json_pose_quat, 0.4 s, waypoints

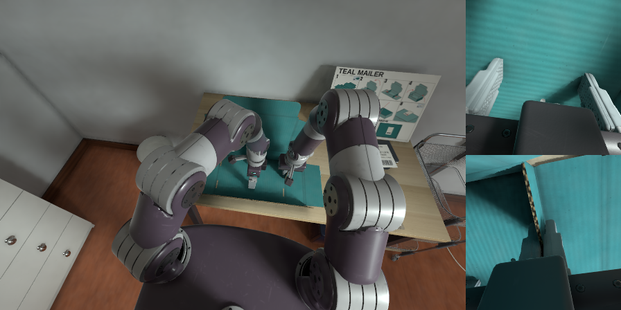R 460 -140 776, 18 0 -98, 3 -100 0, 7. L 429 -3 755, 0 0 -100, -100 -3 0, 94. Base. Camera 8 12 1534, 54 9 -83, 17 -99 0
{"right": {"position": [0.460, -0.140, 0.776], "rotation": [0.001, -0.996, -0.017, -0.092], "gripper": 0.007}, "left": {"position": [0.429, -0.003, 0.755], "rotation": [0.000, -0.718, 0.696, 0.000], "gripper": 0.094}, "base": [0.000, 0.000, 0.000]}

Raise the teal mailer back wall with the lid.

{"right": {"position": [0.460, -0.139, 0.767], "rotation": [0.000, -0.996, -0.016, -0.087], "gripper": 0.000}, "left": {"position": [0.429, -0.002, 0.770], "rotation": [-0.001, -0.719, 0.695, 0.003]}}
